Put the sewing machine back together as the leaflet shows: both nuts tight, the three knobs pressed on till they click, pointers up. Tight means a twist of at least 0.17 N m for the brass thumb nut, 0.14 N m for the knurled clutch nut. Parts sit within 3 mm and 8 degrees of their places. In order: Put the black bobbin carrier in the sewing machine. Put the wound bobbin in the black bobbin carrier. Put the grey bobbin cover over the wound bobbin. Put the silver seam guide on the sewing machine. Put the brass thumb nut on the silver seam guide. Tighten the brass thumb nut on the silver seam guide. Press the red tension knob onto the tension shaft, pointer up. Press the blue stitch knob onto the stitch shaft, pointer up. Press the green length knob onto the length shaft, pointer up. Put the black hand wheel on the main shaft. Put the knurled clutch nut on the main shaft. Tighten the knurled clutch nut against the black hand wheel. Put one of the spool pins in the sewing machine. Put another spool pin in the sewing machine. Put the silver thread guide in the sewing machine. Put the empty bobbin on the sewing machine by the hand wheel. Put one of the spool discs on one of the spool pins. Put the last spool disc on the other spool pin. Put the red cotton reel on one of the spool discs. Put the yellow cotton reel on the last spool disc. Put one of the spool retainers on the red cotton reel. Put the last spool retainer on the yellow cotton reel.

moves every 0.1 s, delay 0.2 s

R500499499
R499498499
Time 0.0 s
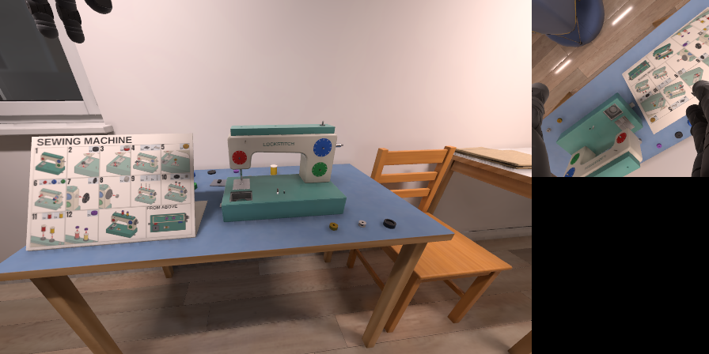C525 R439476323500600500419500559152t500408677i515590678m485590678e529431245 E536525

R499495499e500496500
R500492499e500492499
R500487498e500487499
R500484498e500485500
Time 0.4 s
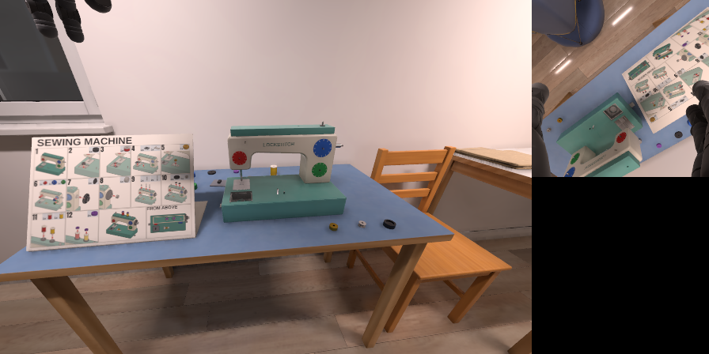C525 R439476323499600500419500559152t500408677i515590678m485590678e529432245 E536525

R499480499e500482501
R499478499e501481502
R500475499e502481504
R500475499e502480503
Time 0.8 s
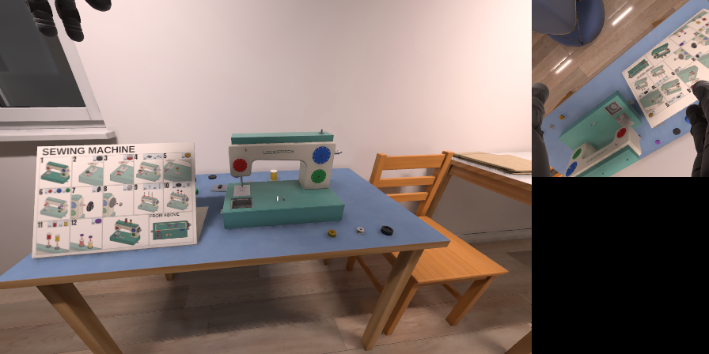C525 R439475323499600500419500559152t500408677i515590678m485590678e529432245 E536525

R500477499e501479501
R499478499e500479501
R499478499e500479501
R499478499e500479500
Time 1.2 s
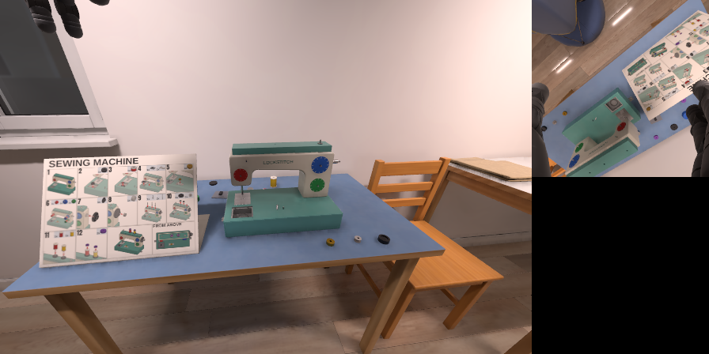C525 R439474323499600500419500559152t500408677i515590678m485590678e530432246 E536525

R500480498e500479499
R500479498e500479500
R500477499e500479501
R499478499e500479501
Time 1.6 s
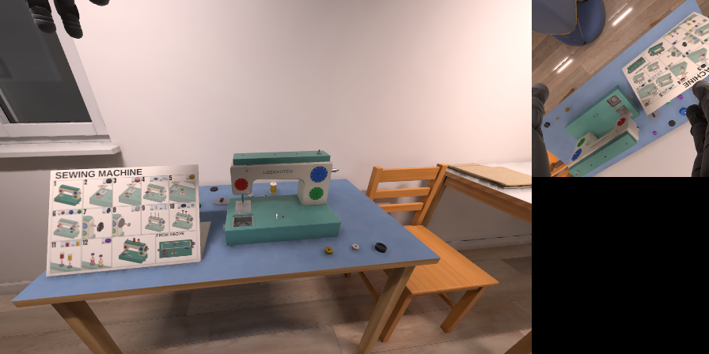C525 R440474323499600500419500559152t500408677i515590678m485590678e530432246 E536525

R499478499e500479501
R499479499e500479500
R500477499e501479500
R500478498e500479500
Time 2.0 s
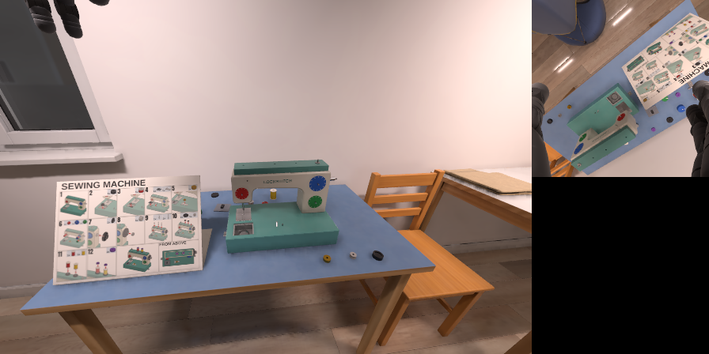C525 R439474323499600500419500559152t500408677i515590678m485590678e530432246 E536525

R500479498e500479500
R499479499e500479501
R499478499e500479500
R499477499e500479501
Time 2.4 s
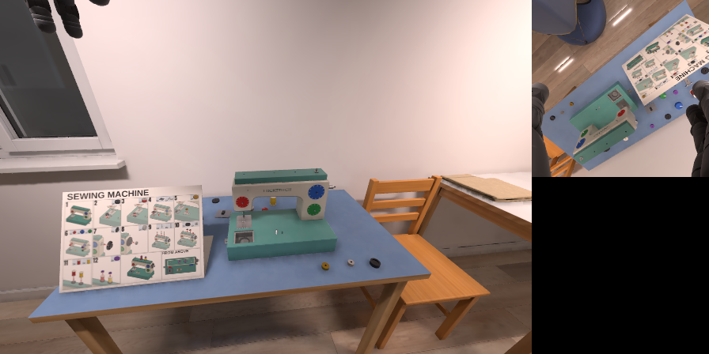C525 R439474323499600500419500559152t500408677i515590678m485590678e530432246 E536525

R500477498e501479501
R500479498e500479500
R500479499e500479500
R499478499e500479500
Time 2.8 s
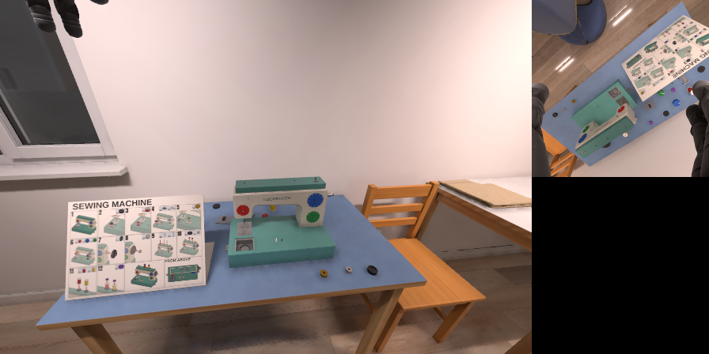C525 R440474323499600500419500559152t500408677i515590678m485590678e530432246 E536525

R499478499e500479500
R499478498e500479501
R500478498e500479501
R500478499e500479500
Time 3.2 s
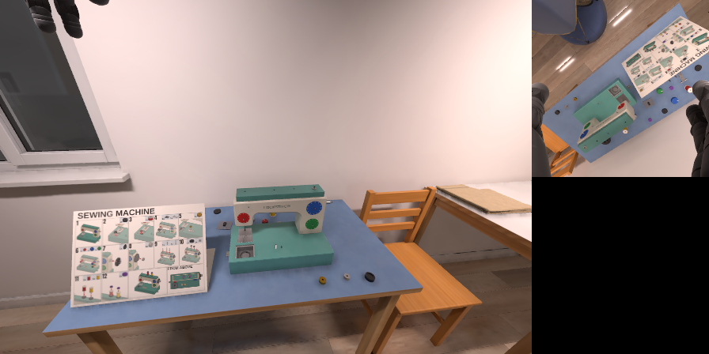C525 R439474323499600500419500559152t500408677i515590678m485590678e530432246 E536525

R499478499e500479501
R499478498e500479501
R500479498e500479500
R500480499e500479499
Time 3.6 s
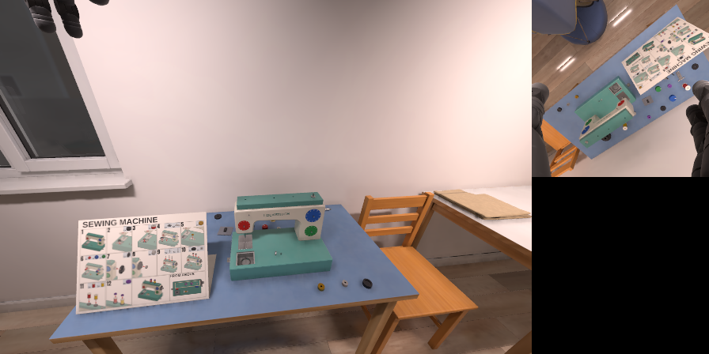C525 R439474323499600500419500559152t500408677i515590678m485590678e530432246 E536525

R499482499e498479498
R499486498e498481497
R500490498e499487498
R500493499e500494500
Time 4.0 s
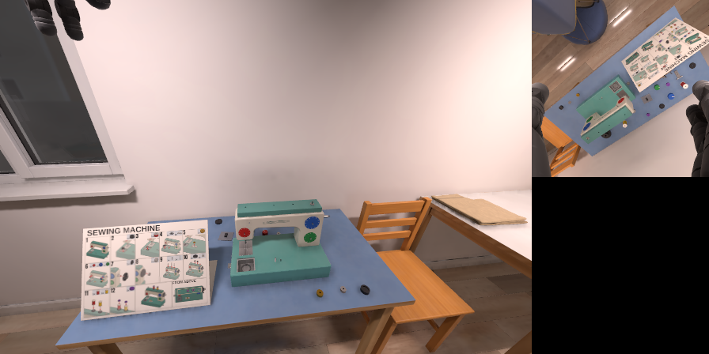C525 R439476323500600500419500559152t500408677i515590678m485590678e529432245 E536525

Re500499502
hold
R499499498
hold
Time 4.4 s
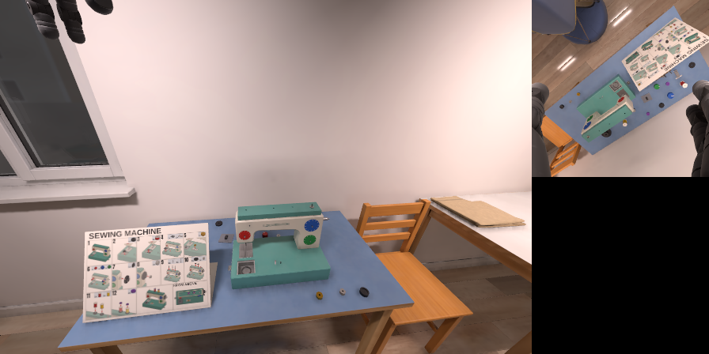C525 R440476323500600500419500559152t500408677i515590678m485590678e529431245 E536525

hold
hold
R500496499
R500492499e500494501
R499488499e499488500
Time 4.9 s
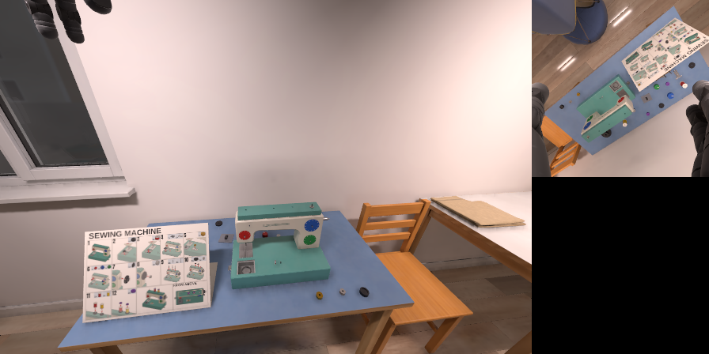C525 R439476323499600500419500559152t500408677i515590678m485590678e529432245 E536525

R499485498e499484499
R499482498e500482500
R500478498e501480501
R500475499e502480503
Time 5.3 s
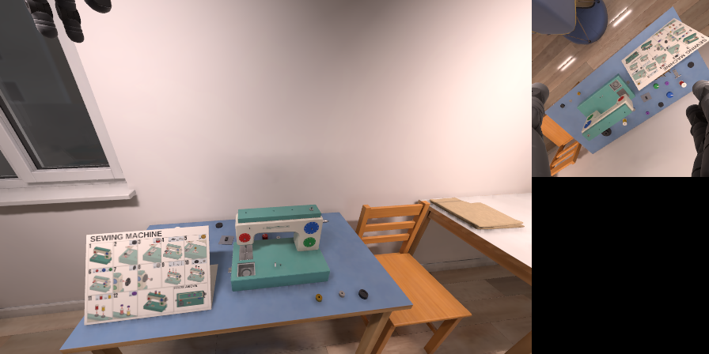C525 R439476323500600500419500559152t500408677i515590678m485590678e529430245 E536525

R499473499e502481504
R499475499e502481503
R500480498e500480501
R499479498e500479500
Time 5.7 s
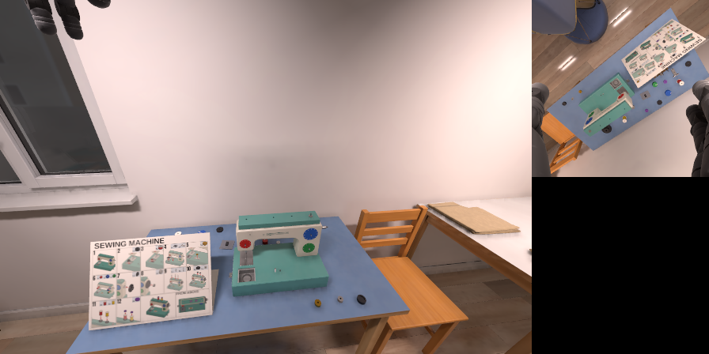C525 R439474323499600500419500559152t500408677i515590678m485590678e530431246 E536525

R499477498e500479500
R499478498e501480501
R500480499e500480501
R500478499e500479501
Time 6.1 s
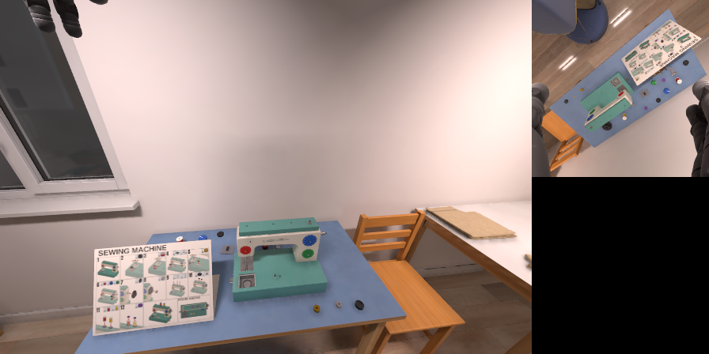C525 R439474323499600500419500559152t500408677i515590678m485590678e530431246 E536525

R499478498e500478500
R499478498e500479500
R499479498e500480500
R500479499e500480501
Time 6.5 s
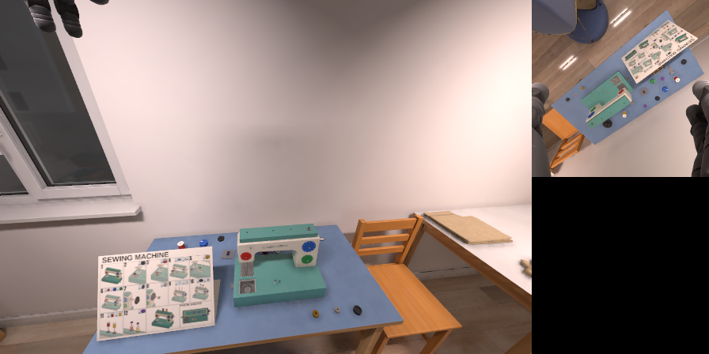C525 R439474323499600500419500559152t500408677i515590678m485590678e529431246 E536525

R500478499e500479501
R499478498e500479500
R499479498e500480500
R499480498e500480501
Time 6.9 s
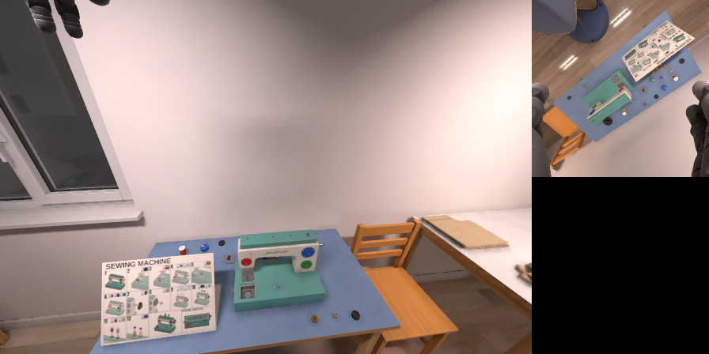C525 R439474323499600500419500559152t500408677i515590678m485590678e530431246 E536525

R500478498e500479501
R500477499e501479501
R499478499e500479501
R499479498e500479500
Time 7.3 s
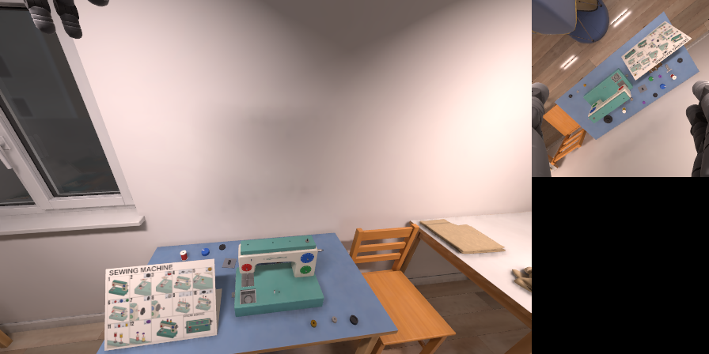C525 R440474323500600500419500559152t500408677i515590678m485590678e530431246 E536525

R499478498e500479500
R500478498e501480501
R500479498e500480501
R499478498e500480501
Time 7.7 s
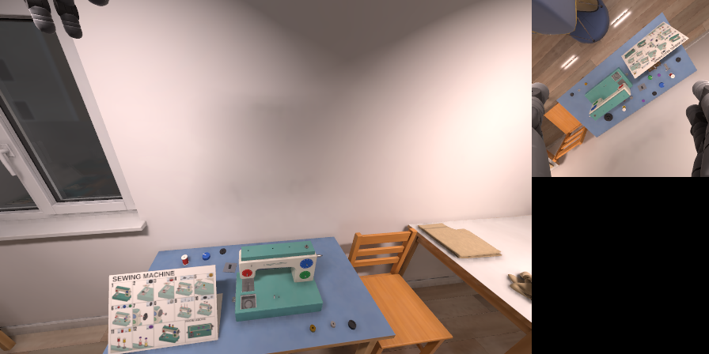C525 R439474323499600500419500559152t500408677i515590678m485590678e530431246 E536525

R499479498e500479500
R499478499e500479501
R499478499e500479501
R499478498e500479501
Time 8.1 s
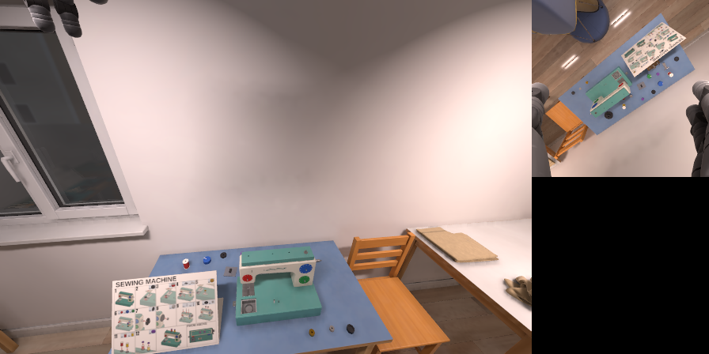C525 R439474323499600500419500559152t500408677i515590678m485590678e529431246 E536525

R500479498e500479500
R500480498e499479499
R499484498e498479497
R499487498e498483497
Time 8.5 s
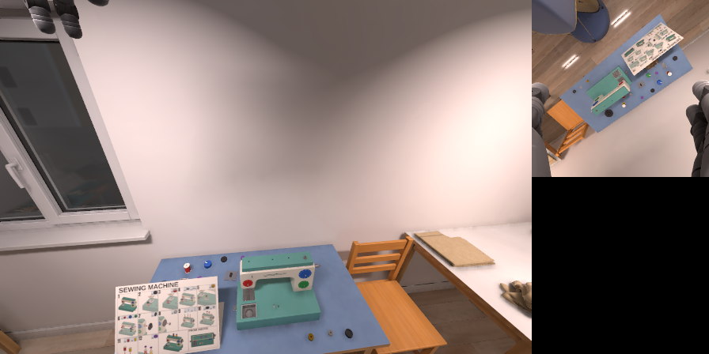C525 R439474323499600500419500559152t500408677i515590678m485590678e529431245 E536525

R499491498e499490500
hold
R500498499
hold
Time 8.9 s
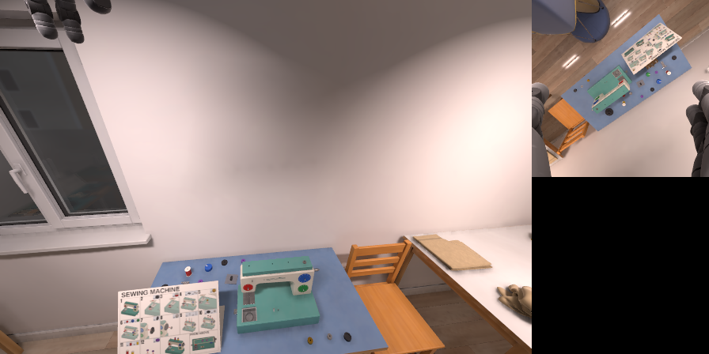C525 R439476323500600500419500559152t500408677i515590678m485590678e529431245 E536525

hold
hold
hold
B499502502
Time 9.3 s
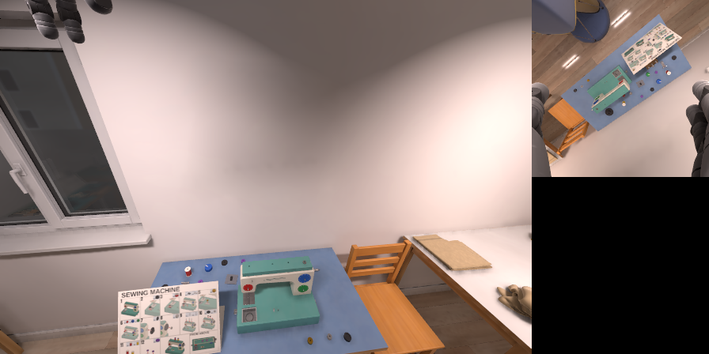C525 R439476323499600500419500559152t500408677i515590678m485590678e529432245 E536525

B497508505
B495516510
B492524515
B489531520
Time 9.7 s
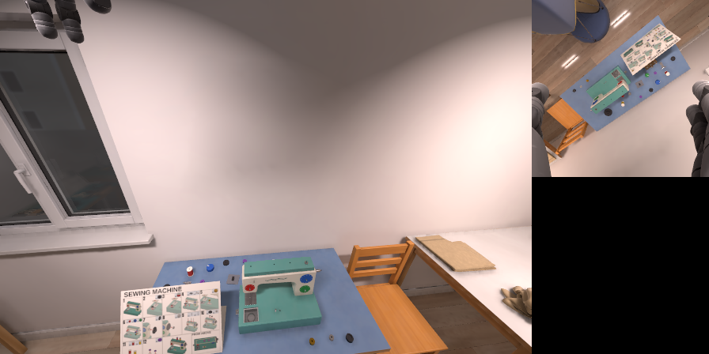C525 R439475323499600500419499559152t500408677i515590678m485590678e527431245 E536525

B486537524
B484543528
B482548531
B480553534
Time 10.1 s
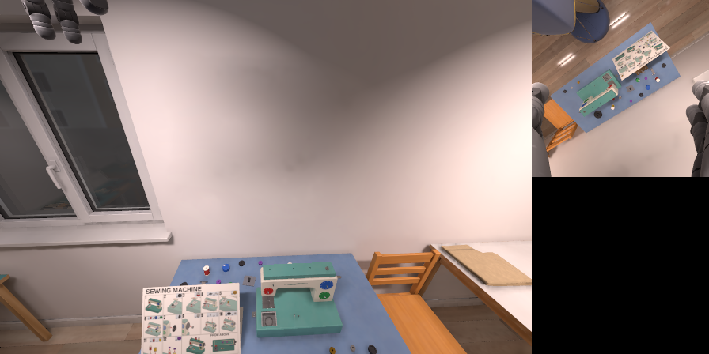C525 R439476323499600500419499559152t500408677i515590678m485590678e528432245 E536525

B478556537
B477559539
B477561540
B477562540
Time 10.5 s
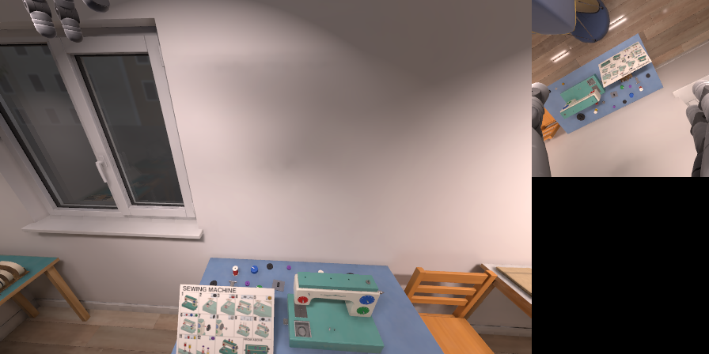C525 R439476323499600500419499559152t500408677i515590678m485590678e528431244 E536525

B477561539
B477560538
B478558537
B479555536
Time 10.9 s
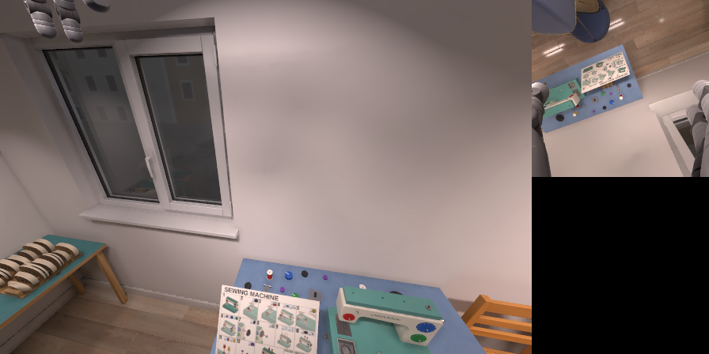C526 R439476323500600500419500559152t500408677i515590678m485590678e529431244 E536525

B481550533
B483545529
B486539525
B488534522
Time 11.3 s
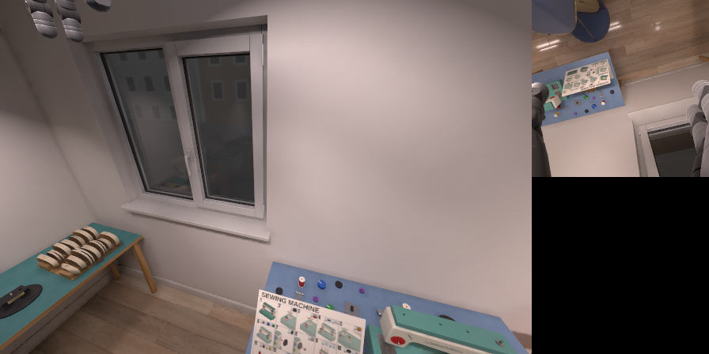C525 R440476323500600500419500559152t500408677i515590678m485590678e530431244 E536525

B490527517
B493519512
B496511507
hold
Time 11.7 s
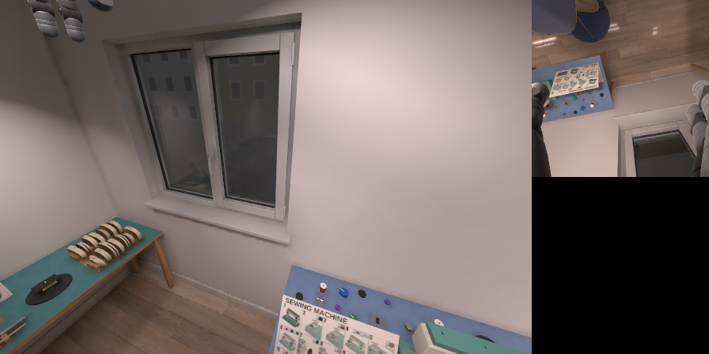C525 R440476323500600500419500559152t500408677i515590678m485590678e531431244 E536525

hold
hold
hold
hold
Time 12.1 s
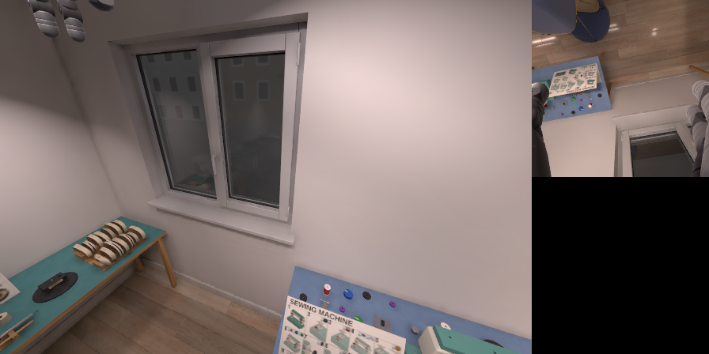C525 R440475323499600500419499559152t500408677i515590678m485590678e529431245 E536525

hold
hold
hold
hold
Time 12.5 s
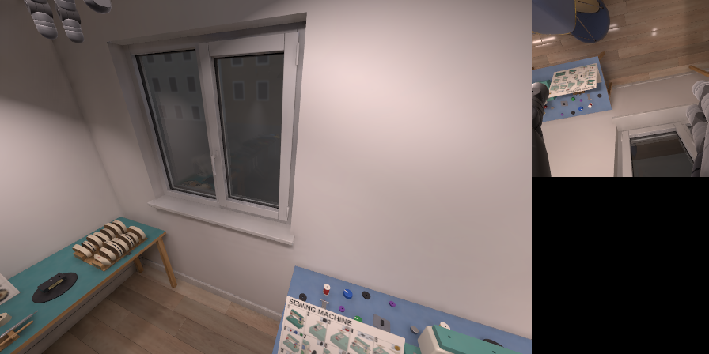C525 R439476323500600500419500559152t500408677i515590678m485590678e529432245 E536525

hold
R500502498e500503501
R499509498e500510501
R498518498e500517500
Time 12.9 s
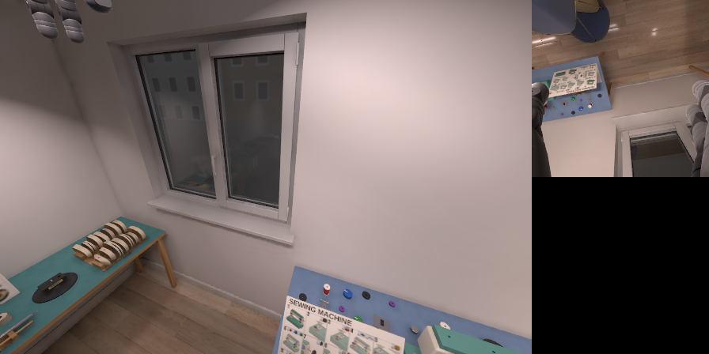C525 R439476323499600500419499559152t500408677i515590678m485590678e529432245 E536525

R498524498e499521499
R499525498e498521498
R500521498e500521500
R500519498e501521501
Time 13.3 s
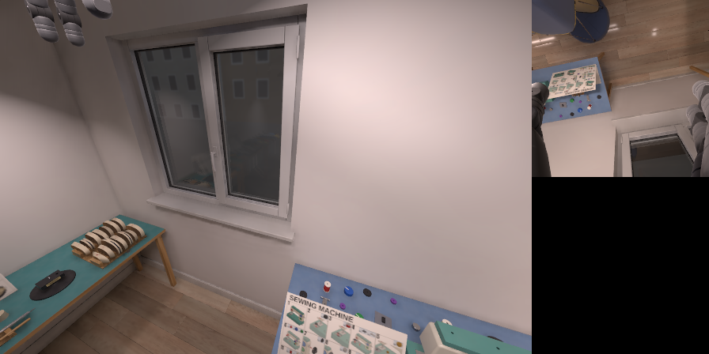C525 R439477323499600500419499559152t500408677i515590678m485590678e528431244 E536525

R500520499e501521501
R500518499e501521502
R499511498e504520504
hold
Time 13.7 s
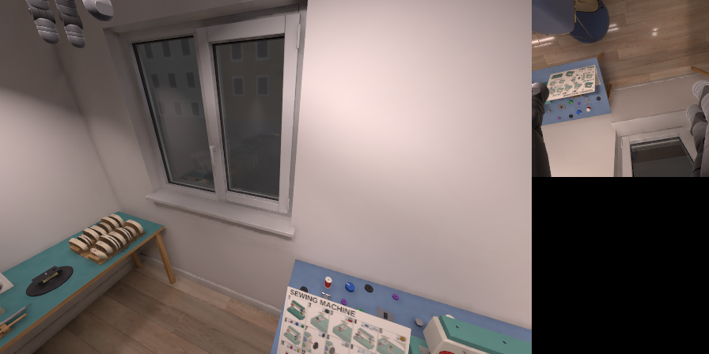C525 R439477323499600500419500559152t500408677i515590678m485590678e528431244 E536525

hold
hold
hold
hold
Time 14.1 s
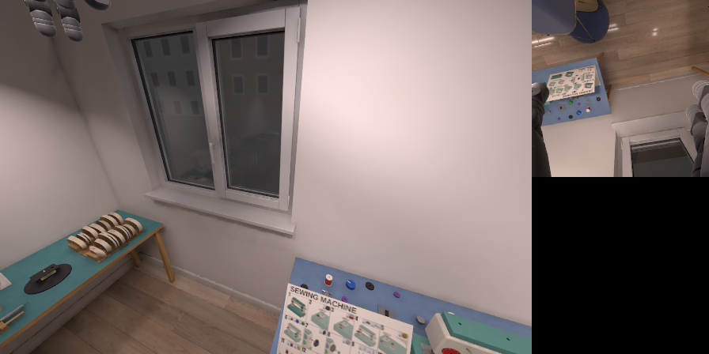C525 R439475323499600500419500559152t500408677i515590678m485590678e529432245 E536525

R500498499
R500493499e500493501
R500485499e500484500
R499477498e500479501
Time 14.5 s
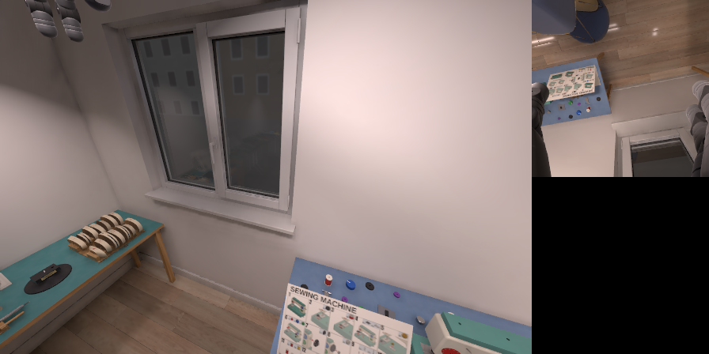C525 R439475323499600500419500559152t500408677i515590678m485590678e529432245 E536525

R499473497e502480504
R499474498e502480503
R500477499e501480502
R499479498e500480501
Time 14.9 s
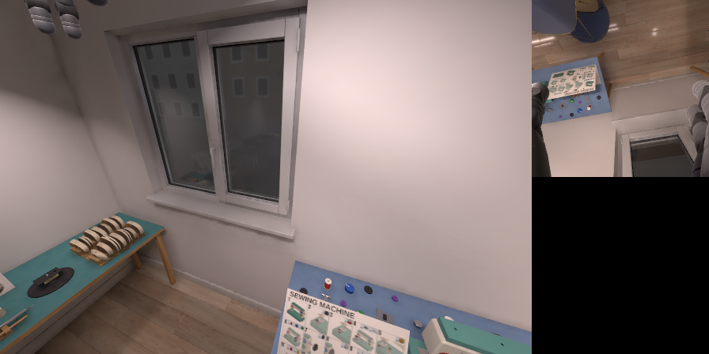C525 R439474323499600500419499559152t500408677i515590678m485590678e530432246 E536525

R499480498e500479500
R499484498e497478496
Re497485496
hold
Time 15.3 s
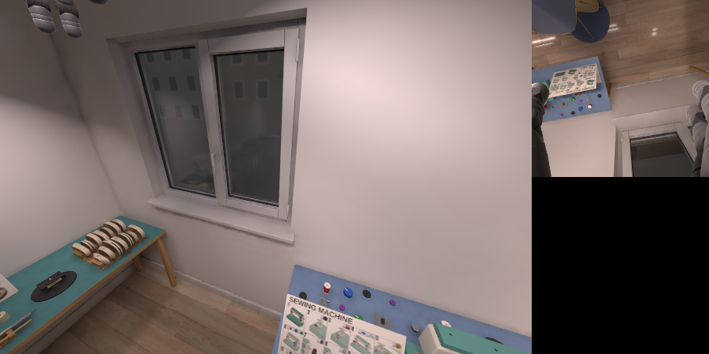C525 R439475323499600500419500559152t500408677i515590678m485590678e529432245 E536525

hold
hold
hold
E499500
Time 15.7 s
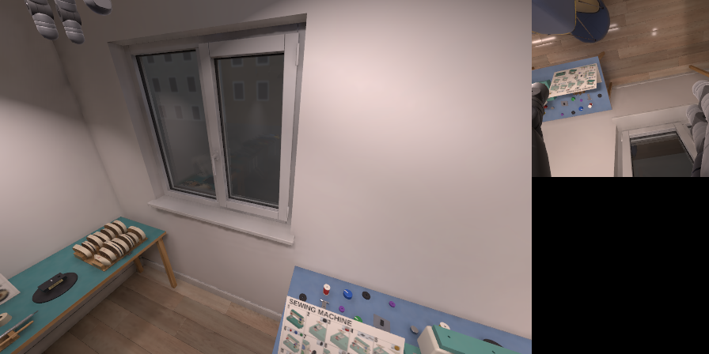C525 R439476323500600500419500559152t500408677i515590678m485590678e529432245 E536525

E485505
E458515
E424527
E393539
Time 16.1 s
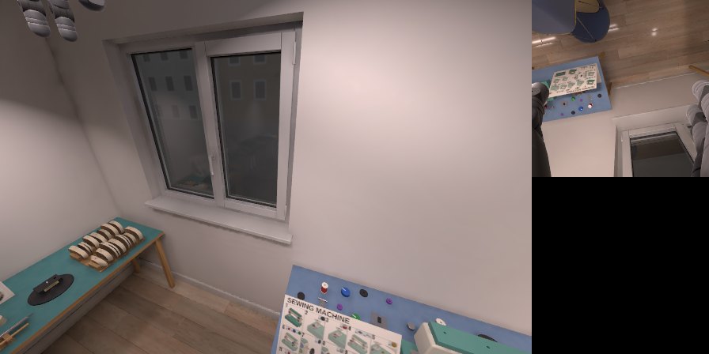C527 R434475320499600500416500554152t500408677i515590678m485590678e528431246 E533526

E371546
E362549
E369547
E390540
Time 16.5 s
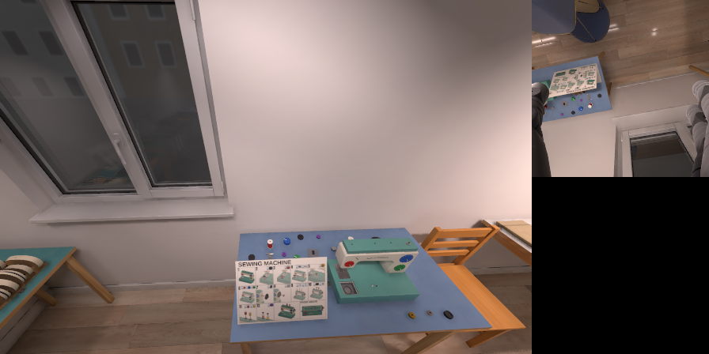C537 R398471277500600500400500507152t500408677i515590678m485590678e515427258 E504536

E422528
hold
hold
hold
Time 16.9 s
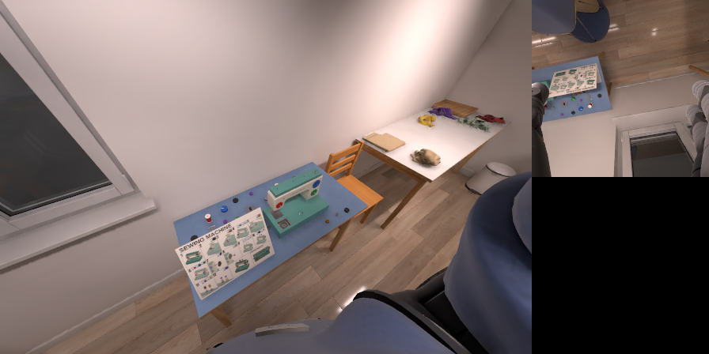C545 R387468235500600500405500468152t500408677i515590678m485590678e502424263 E481545

hold
hold
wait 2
R506507505498504498500t500507500i500493500m500493500
R512516514495510495500t500512500i500488500m500488500
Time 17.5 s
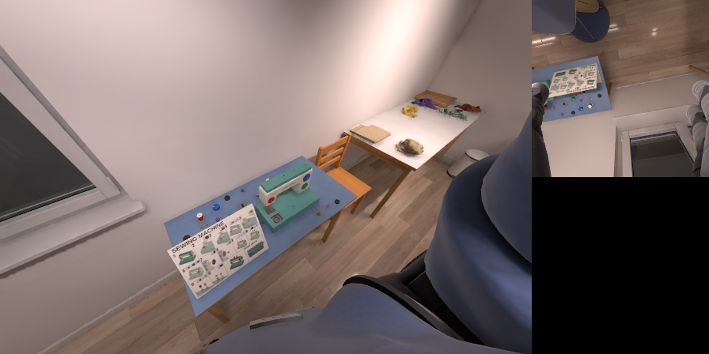C545 R386468233500600500406500466152t500408677i515590678m485590678e502424263 E480545

R518526524492516492500t500511500i500489500m500489500
R523534532491520490500t500509499i500490499m500490499
R528540537491524488500t500507500i500489500m500489500
R531544539491527487500t500506500i500489500m500489500
